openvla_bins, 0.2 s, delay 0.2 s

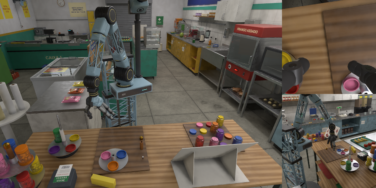R -326 167 1224, 0 90 44, 100 4 -8, 66, tips 0 -46 176, 30 122 159, 0 44 178, -30 124 157. Base. Camera 899, 0 -89 -45

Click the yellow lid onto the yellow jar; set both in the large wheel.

162 131 130 128 155 141 112 128 128 128 128 128 128 128 128 128 128 128 128 128 128 128
